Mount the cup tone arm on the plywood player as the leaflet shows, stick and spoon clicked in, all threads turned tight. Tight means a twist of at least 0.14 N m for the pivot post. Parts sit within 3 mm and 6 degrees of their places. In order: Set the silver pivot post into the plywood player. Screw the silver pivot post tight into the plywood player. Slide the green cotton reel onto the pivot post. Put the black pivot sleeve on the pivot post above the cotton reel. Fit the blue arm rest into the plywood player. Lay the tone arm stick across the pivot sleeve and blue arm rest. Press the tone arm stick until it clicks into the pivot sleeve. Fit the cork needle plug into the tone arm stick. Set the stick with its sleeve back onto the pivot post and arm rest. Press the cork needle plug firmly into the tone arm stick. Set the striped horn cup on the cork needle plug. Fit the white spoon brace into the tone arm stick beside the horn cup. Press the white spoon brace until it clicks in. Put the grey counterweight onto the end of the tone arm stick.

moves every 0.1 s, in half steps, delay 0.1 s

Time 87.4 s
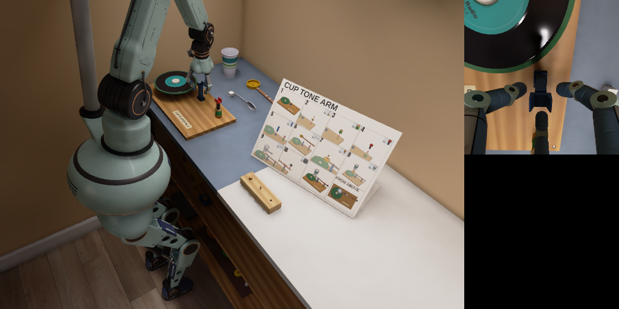C543 R473705570497600507599502510044t500470647i526515646m474515647e454575515

R500458500
R499464498
R500470500
R500484500
hold
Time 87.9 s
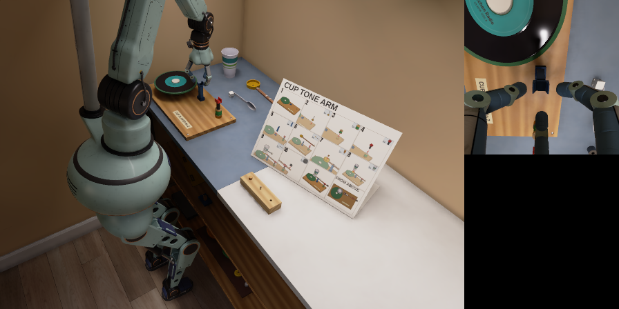C543 R473695570497600507599502510044t500470647i526515646m474515647e451571509

R500500500
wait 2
Rt500493502i507504502m493504502
Rt500476505i521512505m479512504
Rt500459502i536520502m464521502
Rt500459498i538522498m462522498
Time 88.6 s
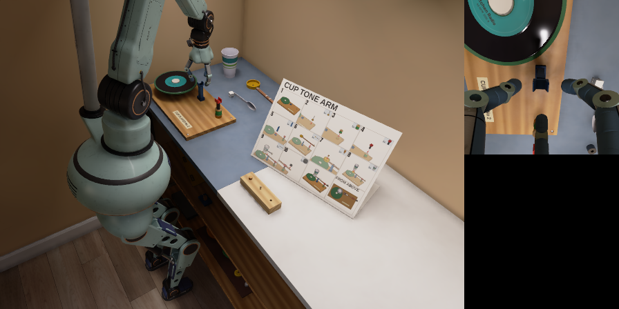C543 R473695570497600507599502510059t500462649i532519649m468519649e451571509

Rt500470495i527516495m472516495
hold
hold
hold
Rm499500500
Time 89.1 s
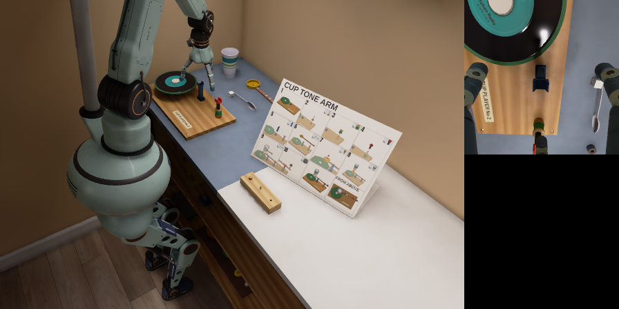C543 R473695570497600507599502510142t500418647i570541646m430541646e451571509

Ri501500500
R502500499502500499500t500506500i494496500m506496500
R510496493506498495500t500513500i489493500m511494500
R519492483512496489500t500512500m510494500
R529490475518492481500t500510500i490494500m510495500
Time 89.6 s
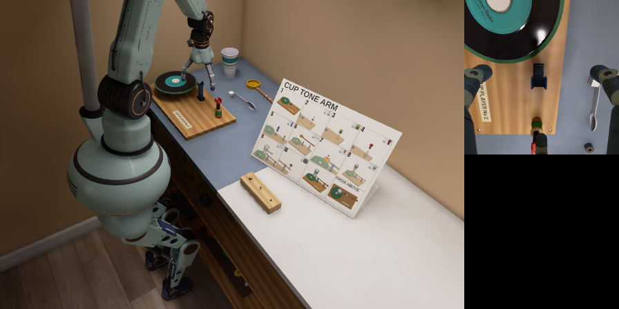C543 R474694569500599510599499511129t500427647i562536647m437536647e451571508

R538486471523488477500t500506500i490494500m510494500
R545486470525488476500t500505500i489494500m510494500
R551490474523488475500t500505500i490494500m510494500
R561496478519486473500t500506500i489494500m510494500
R575502486513486475500t500508500i489494500m510494500
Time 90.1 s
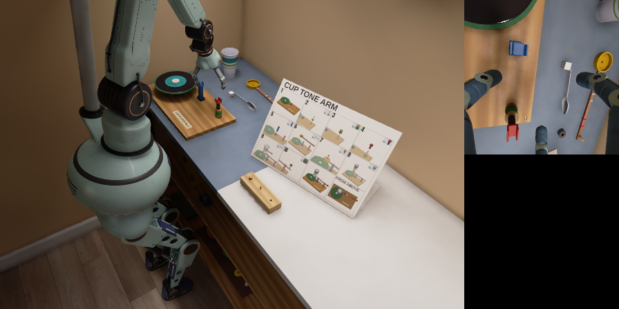C543 R487691562519593532595474519101t500437647i548528647m451528647e448566496

R588512503503486480500t500509500i489494498m510494499
R596522520492486489500t500509500i490494493m510494495
R599530531484488499500t500509500i490494489m511494491
R598530536480490507500t500509500i490494488m512493487
R596530540477490510500t500511495i490494492m510494490
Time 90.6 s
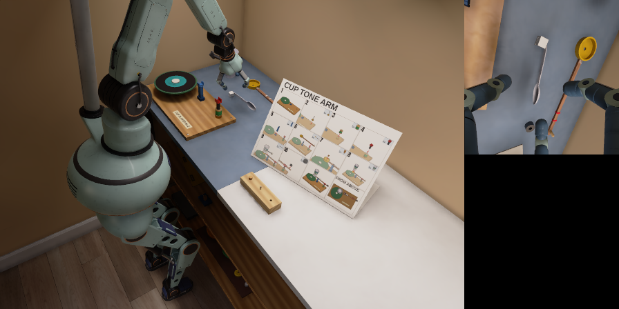C543 R512696566524592531589466532067t500450647i531518639m467519641e458571503

R595530543475490514500t500512491i490494496m509495494
R594530544475492517500t500512489m508496498
R594530547475492517500t500513490m505497500
R591534547475492517500t500510494m503498500
R584538541479492516500t500508497
